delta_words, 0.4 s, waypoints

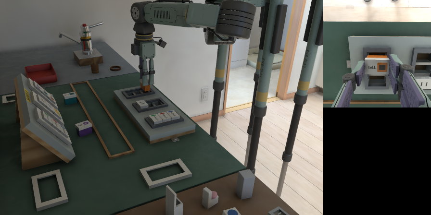R -62 452 1096, 0 100 0, 43 0 -90, 43. Base. Camera 540, 0 47 88, 100 0 0

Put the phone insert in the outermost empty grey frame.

R down 2 tipaway 0 close 12 B500500500
